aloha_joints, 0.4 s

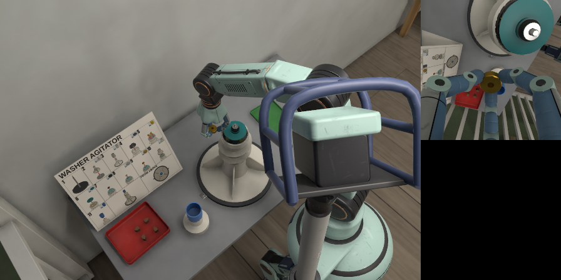R joints -11 9 107 -2 57 -154, 426 84 363, 2 0 -100, -97 25 -2, 23, tips 0 -19 146, 17 10 146, -17 10 146. Torso joints 286. Base. Camera -125 540 1463, 41 -33 -85, -69 -73 -5
[-0.197, 0.157, 1.859, -0.030, 0.986, -2.680, 0.16, 0.000, -0.019, 0.146, 0.017, 0.010, 0.146, -0.017, 0.010, 0.146, 0.286, 0.000, 0.000, 0.000]

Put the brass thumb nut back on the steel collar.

[-0.043, 0.046, 1.941, -0.007, 1.022, -2.887, 0.05, 0.000, -0.004, 0.139, 0.000, -0.001, 0.135, 0.000, -0.001, 0.136, 0.286, 0.000, 0.000, 0.000]
